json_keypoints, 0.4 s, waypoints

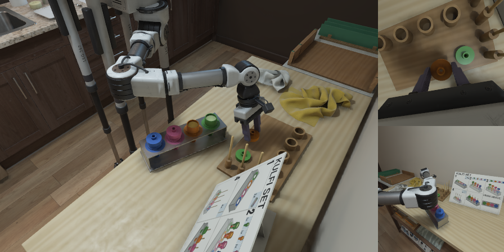R 757 -49 927, 30 -3 -95, -8 -100 0, 49. Base. Camera 970 -626 1553, -46 53 -71, 76 65 -2
{"arm": {"points": [721.1, -46.4, 1041.8, 759.6, -14.9, 927.2, 754.0, -84.1, 927.3]}, "base": [0.0, 0.0, 0.000]}

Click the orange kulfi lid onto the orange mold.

{"arm": {"points": [636.1, -88.5, 1109.8, 677.3, -68.7, 994.9, 664.0, -126.7, 995.6]}, "base": [-0.1, 0.1, 0.000]}
